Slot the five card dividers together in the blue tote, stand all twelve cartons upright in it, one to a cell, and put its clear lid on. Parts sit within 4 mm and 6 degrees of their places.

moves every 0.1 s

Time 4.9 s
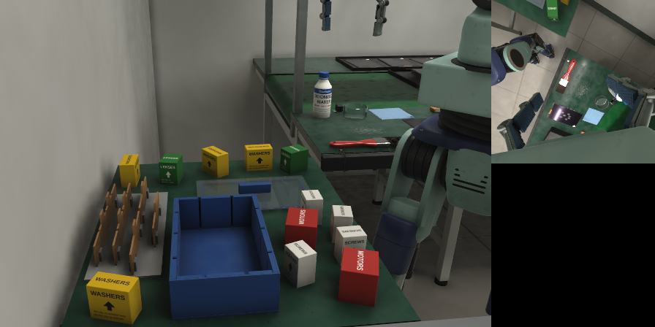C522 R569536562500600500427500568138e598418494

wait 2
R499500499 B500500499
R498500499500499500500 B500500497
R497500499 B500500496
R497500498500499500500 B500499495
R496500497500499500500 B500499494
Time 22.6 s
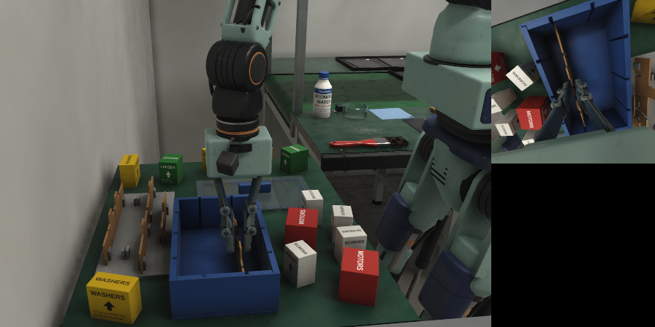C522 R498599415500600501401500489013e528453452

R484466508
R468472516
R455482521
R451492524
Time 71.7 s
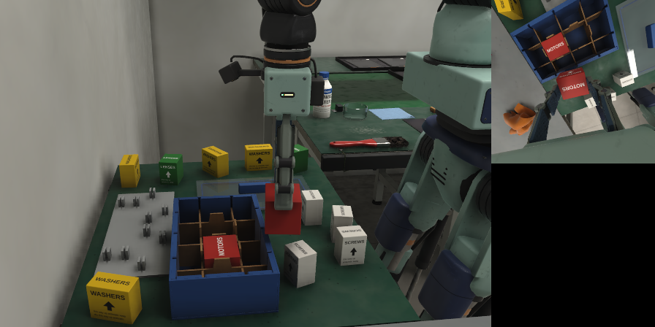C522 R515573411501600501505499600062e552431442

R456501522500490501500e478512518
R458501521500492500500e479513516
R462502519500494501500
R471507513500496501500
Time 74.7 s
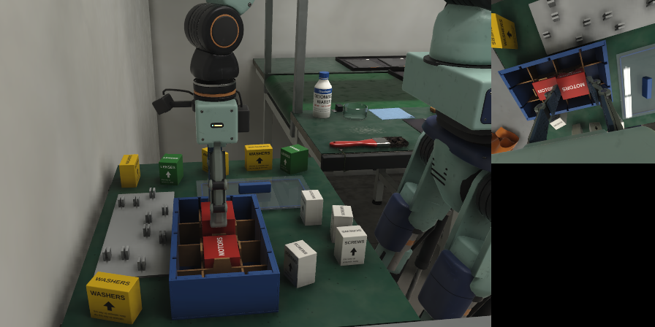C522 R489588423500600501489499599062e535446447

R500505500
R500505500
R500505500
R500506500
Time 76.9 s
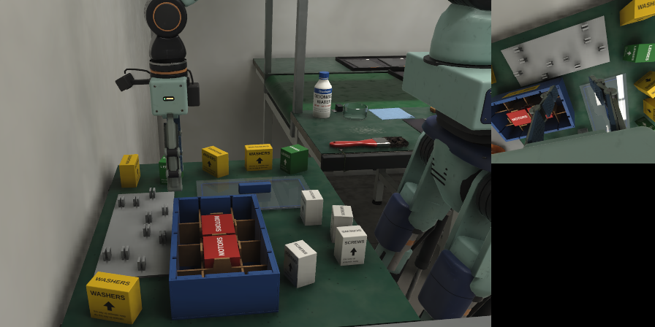C522 R468585452501600500490500600076e526452467

R468499545
R469499546500501501500
R469499546
R469498545
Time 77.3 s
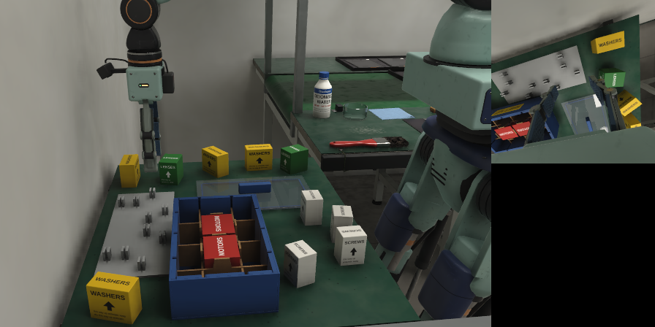C522 R452585474500600500492501600076e522461478

R469499544501501500500
R469500544
R472501540500501501500
R480506529
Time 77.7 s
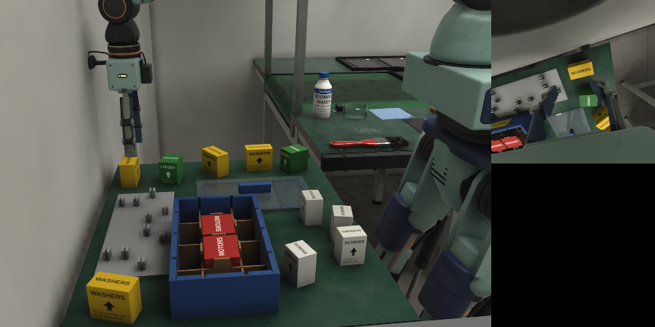C522 R439584492501600500493501600076e517476486

R488510517
R494510506
R497507502
hold
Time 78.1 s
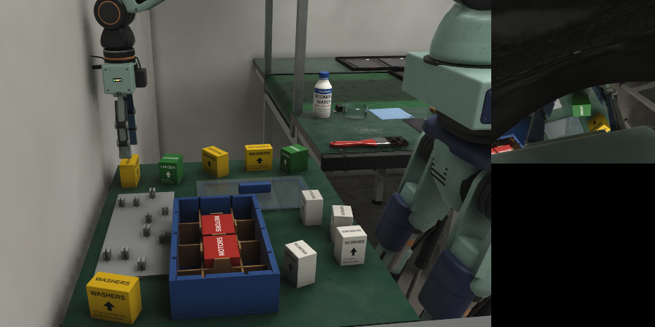C522 R436588496500600499493501600076e516484487

hold
hold
hold
hold
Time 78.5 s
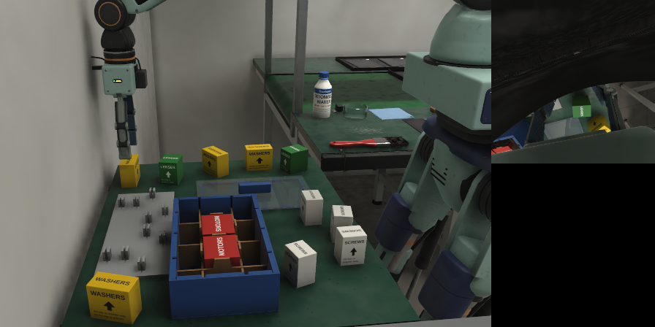C522 R436588496500600500493500600076e516483487

R499509499
R499517499501501500500
R499517499
R499510500500500500500
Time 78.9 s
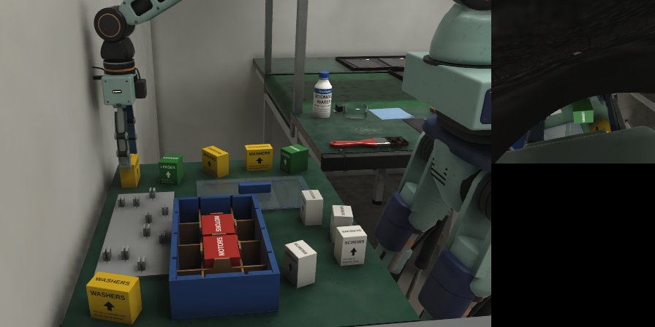C522 R435594496500600501494499600076e515488486

hold
hold
hold
R500500500500500500480
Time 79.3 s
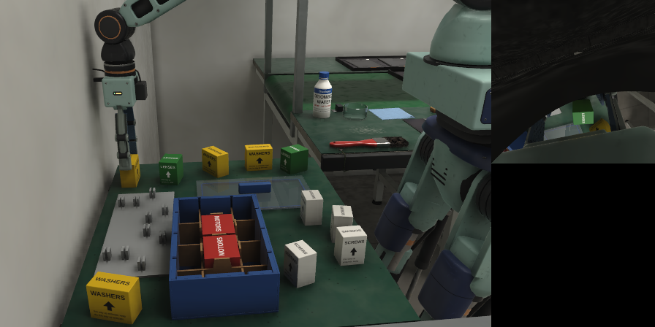C522 R435595496500600500493500600076e515489487

hold
hold
hold
hold
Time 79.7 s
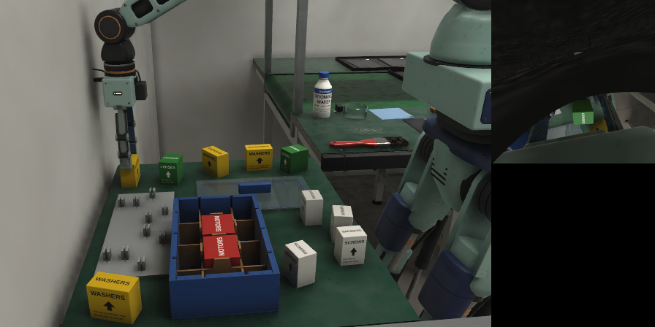C522 R435595496500600500493500600062e515489487

hold
hold
R500500500500500500490
hold
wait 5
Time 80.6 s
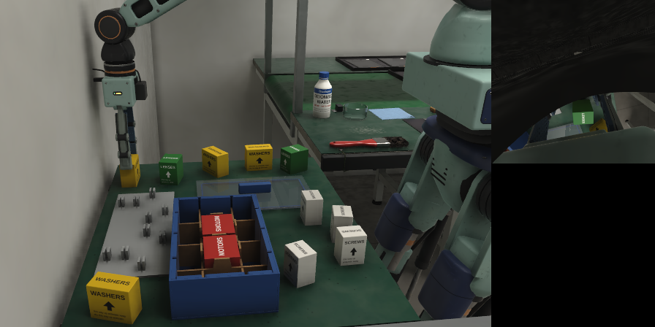C522 R435595496500600500493500600061e515489487

R501487497
R504474493
R512466483
R521468472
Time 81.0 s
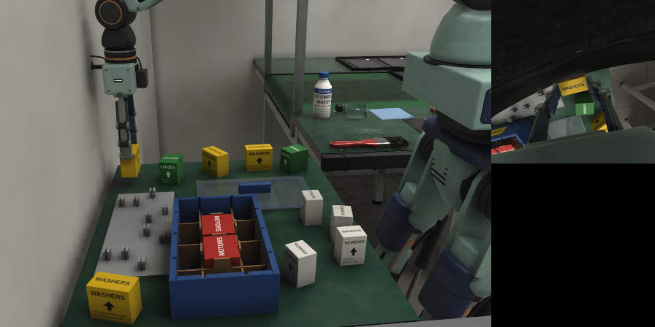C522 R438586493500600500493500600061e517478485

R526475464
R529483460500499499500
R531490458e514466485
R531493457
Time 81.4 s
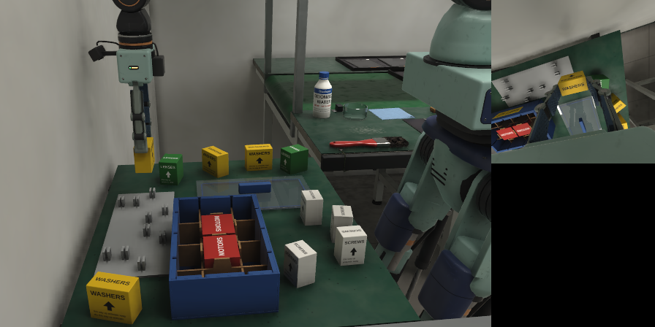C522 R448578479499600501493499600061e524458479

R532496458500499499500
R531497456
R531497457
R531497457499499499500
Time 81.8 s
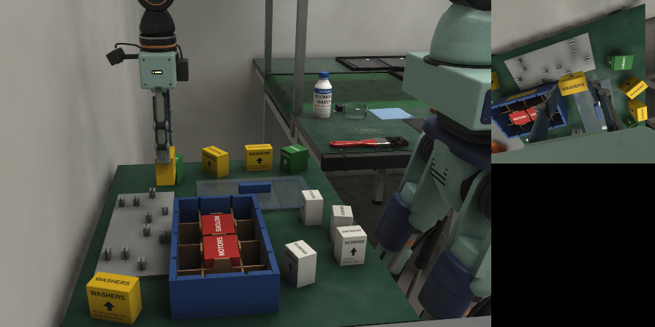C522 R464576458500600501492499600061e529448469

R532497457
R532497457
R531497457500499499500
R531497457
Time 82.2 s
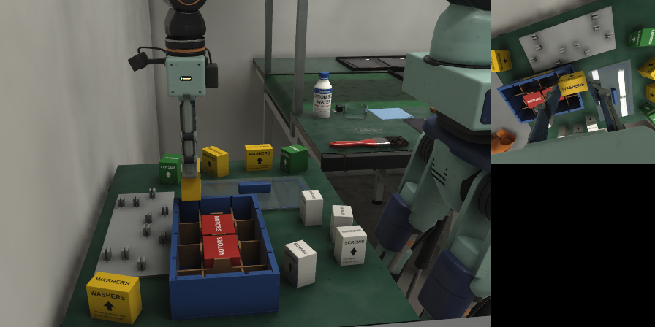C522 R478575440500600500490500600061e536441460

R531498457
R532497457500499500500
R531497457
R531497457
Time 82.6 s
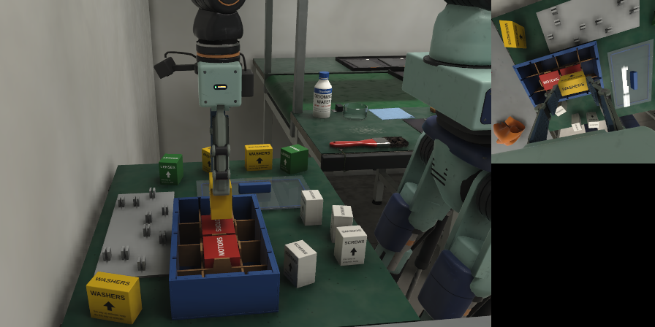C522 R492573421500600501489499599061e542437449

R527499462
R524501468
R516505479
R508508489
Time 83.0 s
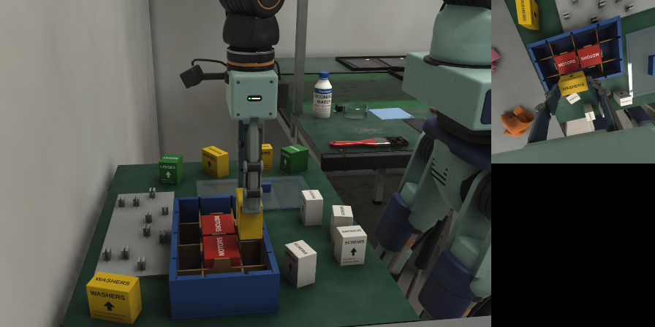C522 R503574408500600501489499599061e547436441

R503508496
R501505498
R500502500
hold
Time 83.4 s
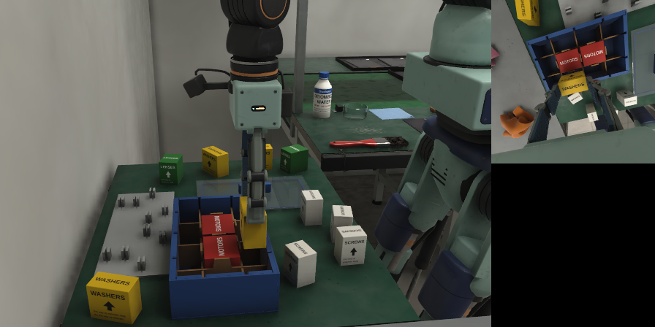C522 R504576407500600501489499599061e546437440

hold
R500500500
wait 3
R500501500
R500502500
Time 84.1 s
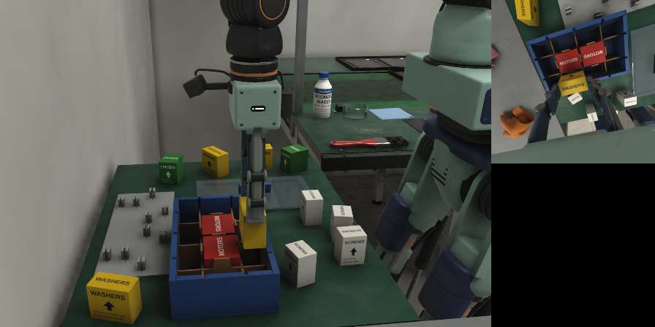C522 R503577407500600501489499599061e546437440

R500504500
R501505500
R501506500
R501506500
